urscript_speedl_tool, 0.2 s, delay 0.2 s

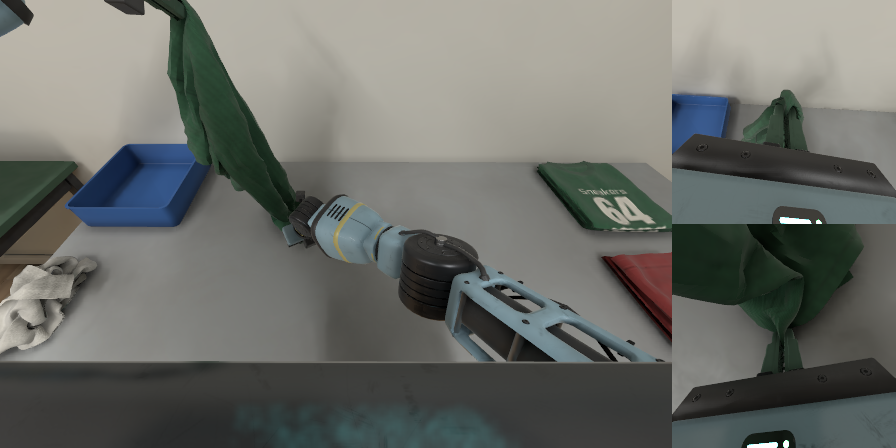R -101 615 481, -20 90 39, 88 -1 47, 4. L -280 90 574, 15 55 82, 98 0 -18, 4. Base. Head 0 49. Camera 630, 0 75 66, 100 0 0

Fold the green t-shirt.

speedl(in_tool([0.027, 0.029, -0.113, -0.04, 0.04, 0.03]), a=5) # right
rq_move(249) # right
speedl(in_tool([0.008, -0.001, -0.010, 0.00, 0.00, 0.00]), a=5) # left
rq_move(241) # left
set_base([0.000, 0.000, 0.00])
set_head([0.00, 0.00])
